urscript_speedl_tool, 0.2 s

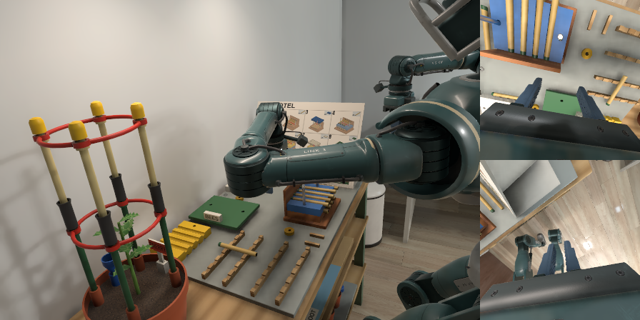R 486 372 1057, -1 100 -1, 77 1 64, 18. L 57 432 869, -1 100 1, -50 1 -87, 69. Base. Camera 566, -4 37 93, 99 11 0

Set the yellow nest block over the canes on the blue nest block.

speedl(in_tool([0.000, 0.000, 0.000, 0.00, 0.00, 0.00]), a=5) # right
rq_move(214) # right
speedl(in_tool([-0.149, 0.161, 0.022, 0.00, 0.00, 0.00]), a=5) # left
rq_move(96) # left
set_base([0.000, 0.000, 0.00])
